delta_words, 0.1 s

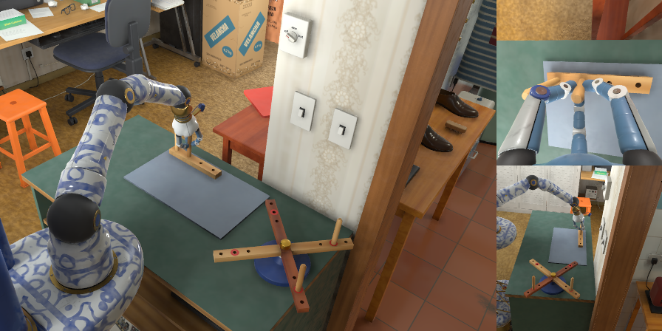R -140 1022 1423, 9 94 33, 40 27 -88, 10, tips 0 -13 146, 13 7 146, -10 6 146. Base. Camera 1114, 5 61 79, 100 -8 0

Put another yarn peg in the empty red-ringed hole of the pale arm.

R up 3 tipaway 0 close 1t500520488i475485481m525486480 B500500500
